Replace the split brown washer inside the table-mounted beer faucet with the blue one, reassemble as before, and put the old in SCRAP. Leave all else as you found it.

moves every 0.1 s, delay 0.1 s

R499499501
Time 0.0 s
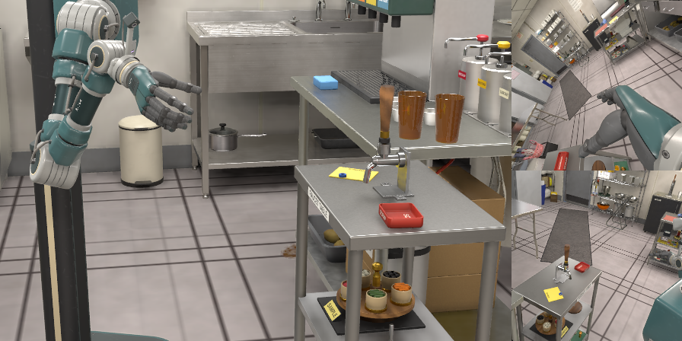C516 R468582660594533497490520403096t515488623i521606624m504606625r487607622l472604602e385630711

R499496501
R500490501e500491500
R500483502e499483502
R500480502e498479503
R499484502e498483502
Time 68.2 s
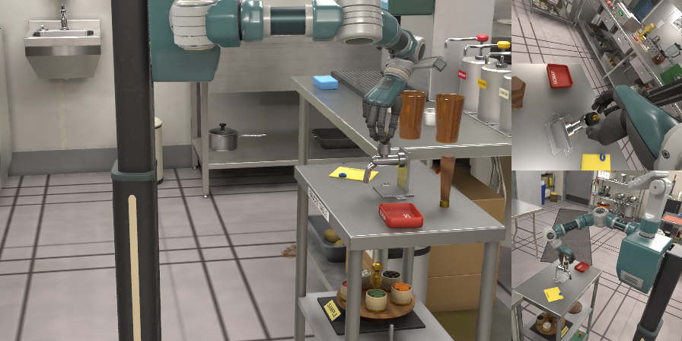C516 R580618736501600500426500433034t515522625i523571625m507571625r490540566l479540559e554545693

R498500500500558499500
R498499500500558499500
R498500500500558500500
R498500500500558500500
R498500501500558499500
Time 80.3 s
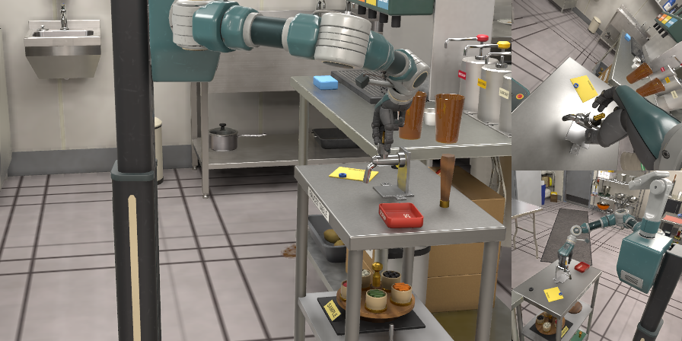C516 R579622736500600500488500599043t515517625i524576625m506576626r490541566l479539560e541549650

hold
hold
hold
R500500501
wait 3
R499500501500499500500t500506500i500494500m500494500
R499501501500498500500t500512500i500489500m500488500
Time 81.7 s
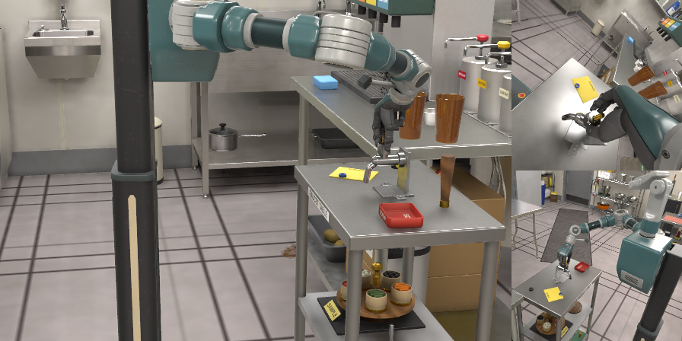C516 R580623736500600500482500598026t515526625i524566626m506566626r490541566l478539559e541550651

R499499501500493500500t503534486i498484494m499484492
R498499501500488500500t503534486i498481493m500482492r500500497l501501497
R498498502500481500500t502530489i498482495m500484494r500500497
R499498501500468500500t502523492i498486496m500487495l500500498
R499499501500455500500r500500497l500500498
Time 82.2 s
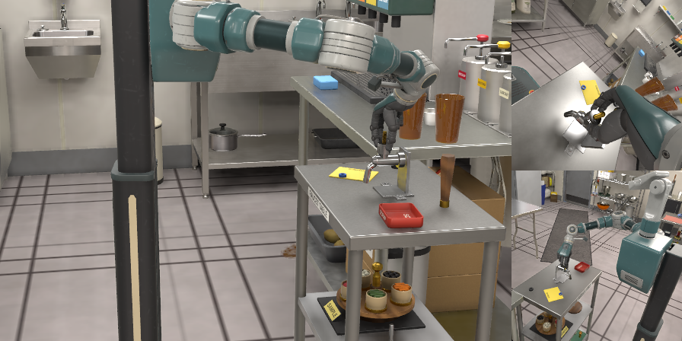C516 R580623736500600500460500592024t515528624i524566625m506566625r490541561l479540555e543552654

R499499501500448500500l500500498
R499499501500447500500r500501497l500501498
R499499500500447500500t502527490i498485495m499486494l500501498
R500499500499446500500t502530488i498483494m499484493r500501498l500501498
R500498500499446499500t502533486i498481493m500483492
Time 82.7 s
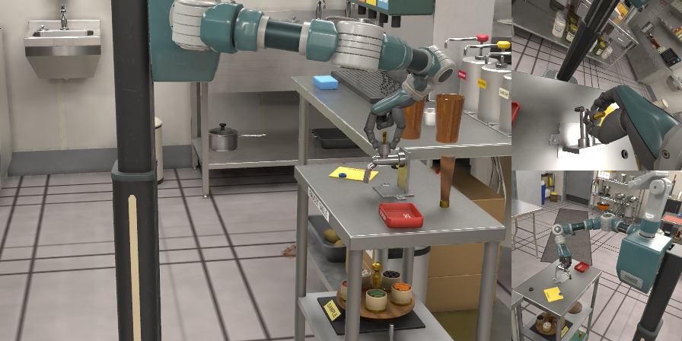C516 R580623736500600501401500514024t515528624i524567625m505566625r490541557l478541552e552555680

R500498500499447499500t502530488i498483494m500484493r499501499l500501499e504492539
R500498500500447500500t503532487i497481494m500482493
R500498500499446500500r499501499
R500498500499446499500m500482492r500501499
R501499499500446499500
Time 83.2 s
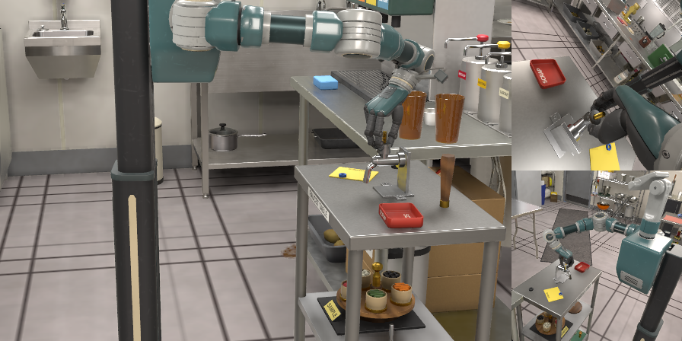C516 R579623737499600500425500434023t514528624i524567626m506566626r490542556l478542551e553552692

R501499499500447499500e500481502
R501499499500447499500
R501499500500446500500
R501499499500446500500
R501499499501446500500t506533486
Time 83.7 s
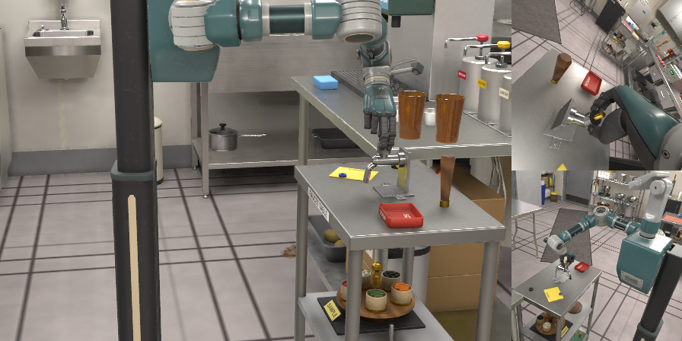C516 R579623737499600499511500401023t513528624i524566625m507566626r490543556l478542551e553543693

R501499500501446499500
R501499500501446499500
R501499500501447500500e494480468
R500499500501447500500
R500499501501446500500t506535486i497484494m499485493
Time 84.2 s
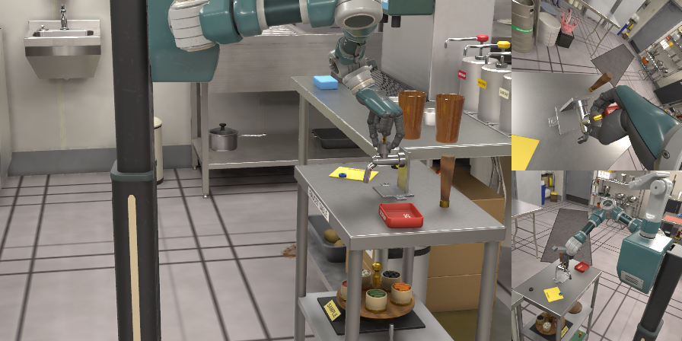C516 R580623736500600499591500459024t515526624i524564625m507564625r490543556l478542551e550531677

R499500501501446501500e487494452
R499500501501446501500e485508447
R498499501501446500500t503536485i498484494m499486494e483509449
R498499501502449500500
R498499502502467500500
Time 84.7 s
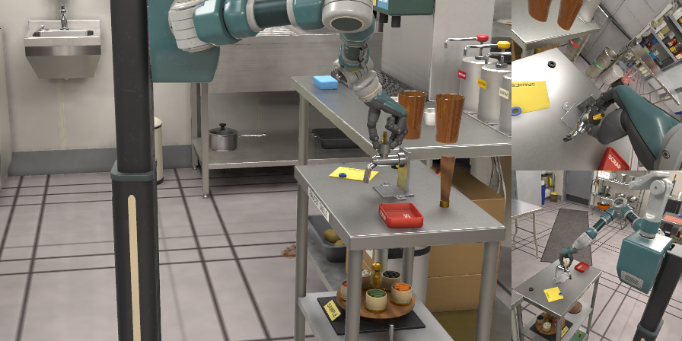C516 R580623736500600499586501550023t518526624i523566625m507564625r490543556l478542551e542531656

R498499502502486500500
hold
Rt500535486
Rt500527491i499487496m499489496
R498499502501502500500t500510498i500495499m500496499
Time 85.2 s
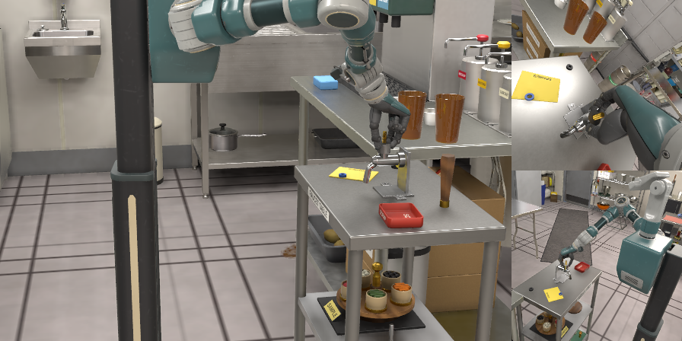C516 R580623736501600499580500561024t517526624i524566625m506564625r490543556l478542551e541529654

R498499502501504500500t501500500i500501500m500501500e500508496
R497500502500506501500t501499500i499502500e500512493
R497500501500509501500t501499500i499503500m500502500
R497500501500513500500t501499500i500503500m500502500
R498499501500520499500t500495499i500505500m500506499r500499501l500499501
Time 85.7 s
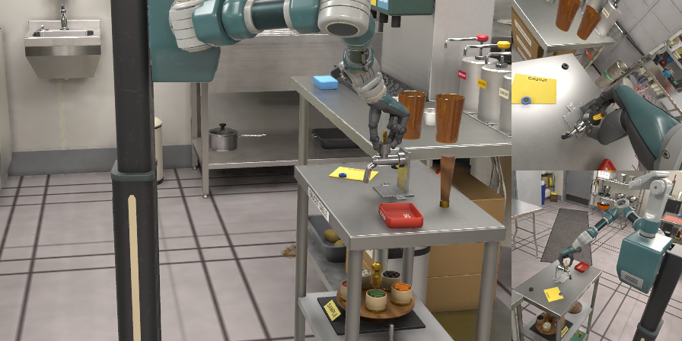C516 R580623736500600499586500552029t518523625i523568625m506566626r490543556l478542551e542533653

R498500502500534500500t498494499i500506500m500509499r500499502l500500503
R499500502500549500500t498496500i500504500m500507500r500498506l501498505
R499500502500556500500r500499504l500499503
R499499502499558499500t499501500r500497504l501498505e516513547
R499500501499559499500t499501500r500498503e513510549
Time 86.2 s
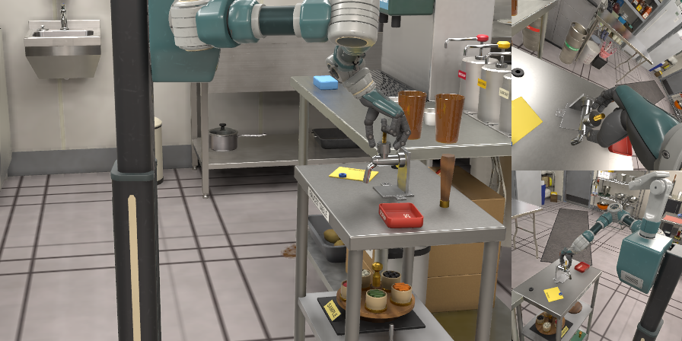C516 R580623736500600501598501479041t516518624i523574625m506575625r490541561l478540555e547540663

R499499501499559499500r500499503l501499503
R499499501499558500500l500500502
R499499501499558500500r500501502e504514534
R499500500499558500500e503503534
R499500501499558500500e501496531
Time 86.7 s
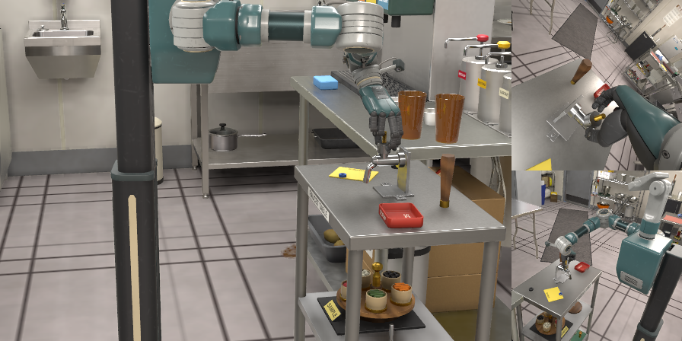C516 R580623736500600500521500402041t515519624i523574625m506575625r490540565l478539559e553547688

R499499501500558500500r500501501l501500500
R499499501500558499500e500503515
R499500500500558500500r500500501e500503509
R499499500500558499500
R499499500500558500500
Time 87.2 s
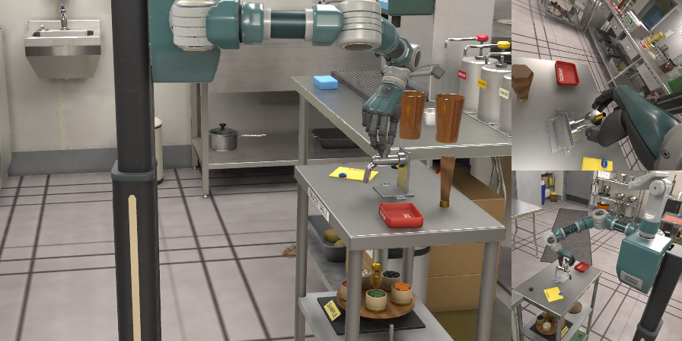C516 R580623736501600500426500433041t515519624i523574625m506575625r490540566l479539560e554549694

R499500500500557500500
R499500500500557500500
R498500500500558499500
R497499500500558499500
R497499500500558500500
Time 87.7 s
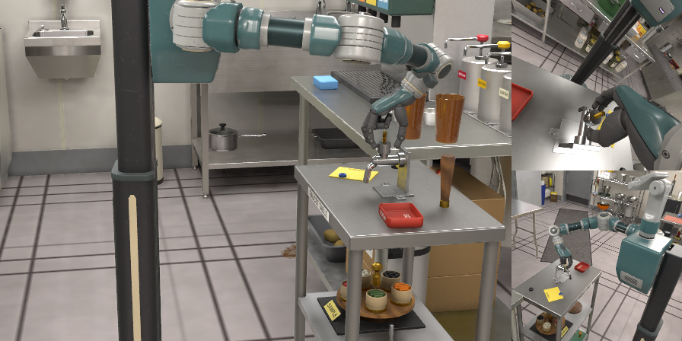C516 R580623736500600499405501530041t515519624i523574625m506575625r490540566l479539560e551553677

R498500501500558500500
R498500501500558499500
R498500501500558499500
R497499501501554499500
R497499502501535499500
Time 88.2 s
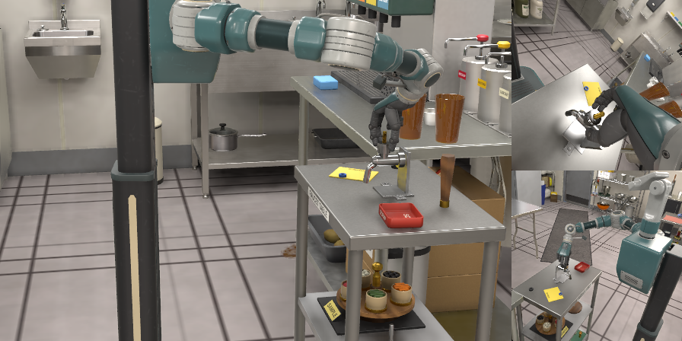C516 R580623736499600499467501595041t515519624i523574625m506575625r490540566l479539560e544551656

R497499502
hold
hold
R499500500500498500500t500502500i500497500m500497500
R498500500500497500500t500508500i500495500m500491500
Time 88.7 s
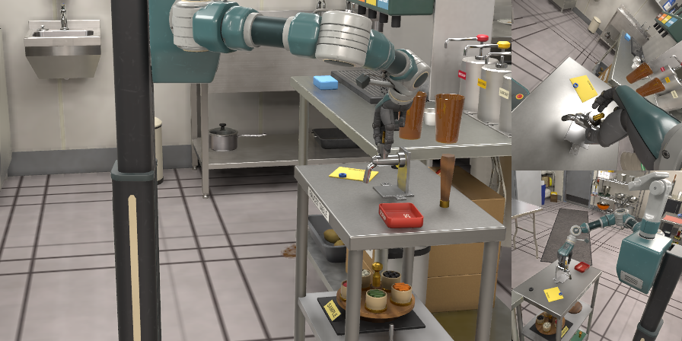C516 R580623736500600500487500599040t515519624i523573625m506574625r490540566l479539560e541548650

R498500501500495499500t500510500i500495500m500493500
R498499501500493499500t500504500i500495500m500495500
R499499501500488500500t500499500i500495500m500496500
R499500501500480500500t500502499i500499499m500498499
R499500501500465500500t500508498i500497499m500496498r500501498l500500498
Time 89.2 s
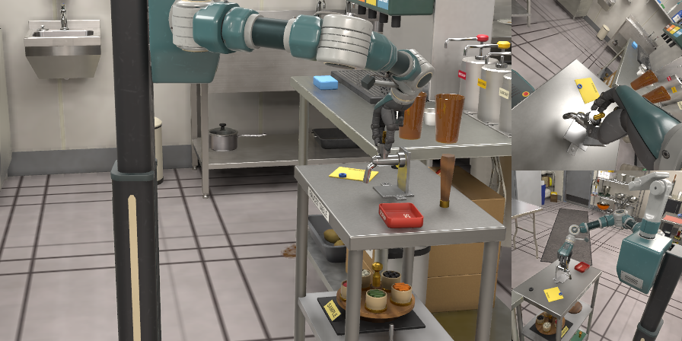C516 R580623736500600500469500595028t515524624i524567626m506567626r490540566l479539560e543551653

R500500500500451500500t501514496i499495498m500494497r500500497
R500499501500443500500t501513497i499494499l501500497
R499499502499442500500i499493499m500492498r500500497
R499499501499442500500t500511498r500500497l501501497
R499499501499441500500i499493498r500500497
